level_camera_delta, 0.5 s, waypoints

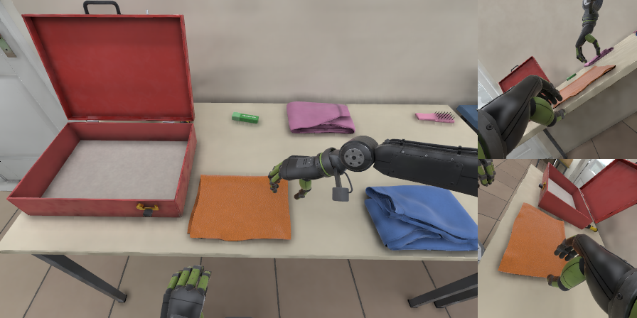R 130 534 359, -9 100 2, -93 -9 36, 46, tips 15 16 124, 21 77 125, 4 77 125, -13 78 122, -28 80 109. L -78 569 141, 13 69 71, -11 72 -68, 18, tips 15 -31 124, 21 -63 125, 4 -63 125, -13 -64 122, -28 -66 109. Base. Head 0 48. Camera 612, 0 74 67, 100 0 0

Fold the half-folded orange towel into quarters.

R500526502502460504499t500500500i500501500r500500500l500499500 L500500500500500500501t500500500i500500500m500500500r500500500l500500500 B500500500
